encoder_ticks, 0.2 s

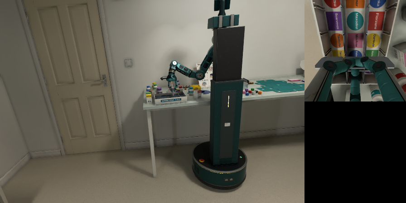R joints -80 23 100 39 -104 125, 89 431 950, 0 0 -100, 87 -49 0, 0, tips 0 -6 151, 5 3 151, -9 5 152. Torso joints 738. Base. Camera -1547 612 1396, 95 1 -31, -2 -100 -9
1139,2304,3185,2487,870,3470,0,0,-6,151,5,3,151,-9,5,152,738,0,0,2048

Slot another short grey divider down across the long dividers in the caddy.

1139,2301,3182,2486,876,3467,34,0,19,133,-26,-14,122,24,-13,123,738,0,0,2048
